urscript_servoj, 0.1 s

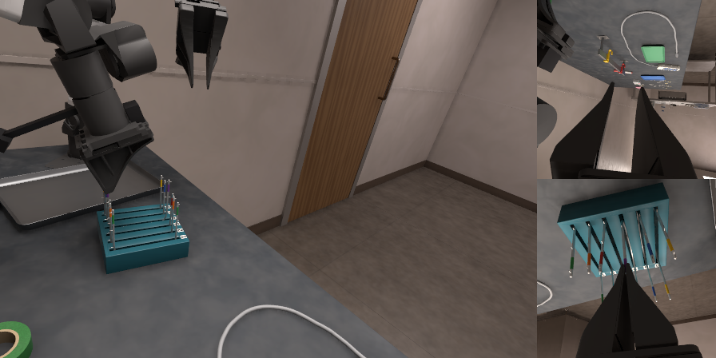R joints 52 11 94 53 96 15, 296 -12 964, 31 21 -93, -58 82 0, 1. L joints 18 4 71 68 58 -39, 395 118 1133, 32 -66 -68, 92 39 5, 24. Camera 536 -435 1231, 2 91 -42, 98 7 20
servoj([0.9044, 0.1955, 1.6406, 0.9334, 1.6827, 0.2659]) # right
rq_move(250) # right
servoj([0.3209, 0.0765, 1.2327, 1.1829, 1.0127, -0.6819]) # left
rq_move(172) # left

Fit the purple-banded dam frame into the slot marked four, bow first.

servoj([0.9044, 0.1955, 1.6579, 0.9131, 1.6827, 0.2659]) # right
rq_move(255) # right
